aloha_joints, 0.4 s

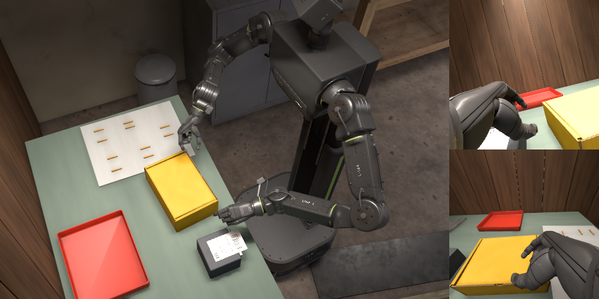R joints 15 40 -39 127 20 -63 91, 463 -83 168, 12 67 -73, 95 -30 -12, 20, tips 13 16 104, 13 60 105, 6 37 62, -8 34 55, -18 33 50. L joints 31 64 -77 118 -48 -41 138, 484 171 132, 52 -48 -71, -85 -15 -51, 21, tips 13 -16 104, 13 -61 106, 5 -37 63, -9 -34 56, -18 -33 50. Torso joints 859. Base. Camera 866 814 1547, -30 -50 -82, -88 48 3
[0.535, 1.112, -1.345, 2.054, -0.830, -0.711, 2.417, 0.26, 0.013, -0.016, 0.104, 0.013, -0.061, 0.106, 0.005, -0.037, 0.063, -0.009, -0.034, 0.056, -0.018, -0.033, 0.050, 0.266, 0.698, -0.684, 2.223, 0.353, -1.105, 1.587, 0.24, 0.013, 0.016, 0.104, 0.013, 0.060, 0.105, 0.006, 0.037, 0.062, -0.008, 0.034, 0.055, -0.018, 0.033, 0.050, 0.859, 0.000, 0.000, 0.000]

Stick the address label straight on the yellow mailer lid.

[0.278, 1.299, -1.378, 2.024, -1.476, -0.965, 2.722, 0.20, 0.013, -0.018, 0.104, 0.013, -0.061, 0.105, 0.005, -0.037, 0.063, -0.008, -0.034, 0.056, -0.018, -0.033, 0.051, 0.403, 0.733, -0.690, 2.096, 0.393, -1.134, 1.501, 0.23, 0.013, 0.018, 0.105, 0.013, 0.061, 0.105, 0.006, 0.037, 0.063, -0.008, 0.034, 0.055, -0.018, 0.033, 0.051, 0.859, 0.000, 0.000, 0.000]
